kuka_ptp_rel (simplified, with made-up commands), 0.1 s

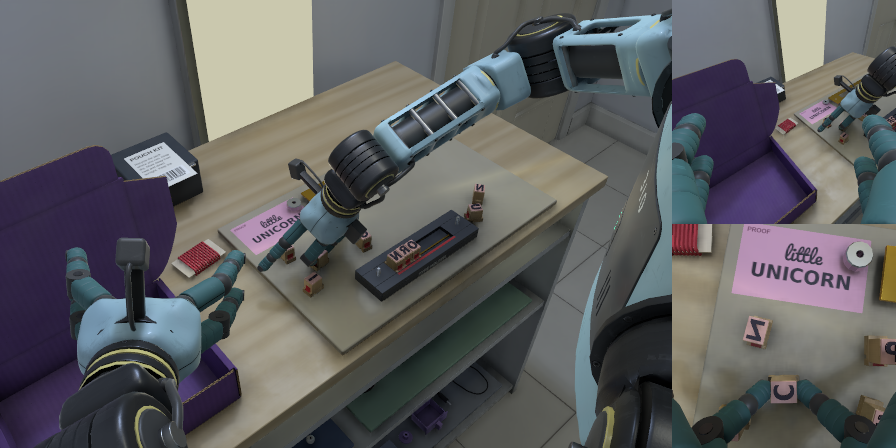R joints 56 43 -84 105 -143 75 -8, 502 -171 46, 40 -10 -91, -24 -97 0, 112, tips 19 -89 118, 19 89 118, -19 16 131, -19 -16 131. L joints -1 49 8 131 -91 55 -124, 466 165 319, 54 -77 -34, -83 -54 -12, 112, tips 19 66 131, 19 -66 131, -19 -66 131, -19 66 131. Torso joints 706. Base. Camera 172 415 720, 32 -65 -68, -89 -45 1

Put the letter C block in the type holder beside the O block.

R: PTP_REL {A1 0.44, A2 0.32, A3 0.33, A4 0.73, A5 0.54, A6 0.66, A7 -0.14}
